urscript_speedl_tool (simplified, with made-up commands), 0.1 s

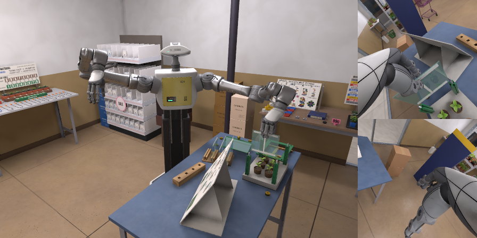R -436 369 1262, 0 100 0, -10 0 -99, 104, tips 9 -10 133, 25 112 135, 6 113 135, -11 113 131. L 441 549 1128, -6 100 5, 71 1 71, 0, tips 18 -46 133, 23 -60 134, 4 -58 131, -11 -44 71. Base. Camera 851, -1 37 93, 100 2 0

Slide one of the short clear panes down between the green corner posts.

right: speedl(in_tool([0.000, 0.000, 0.000, 0.00, 0.00, 0.00]), a=5)
right: rq_move(0)
right: set_thumb([0.000, 0.000, 0.000])
right: set_index([0.000, 0.000, 0.000])
right: set_middle([0.000, 0.000, 0.000])
right: set_ring([0.000, 0.000, 0.000])
left: speedl(in_tool([-0.008, 0.000, 0.088, 0.00, 0.00, 0.00]), a=5)
left: rq_move(255)
left: set_thumb([0.000, 0.000, 0.000])
left: set_index([0.000, 0.000, 0.000])
left: set_middle([0.000, 0.000, 0.000])
left: set_ring([0.000, 0.000, 0.000])
set_base([0.000, 0.000, 0.00])
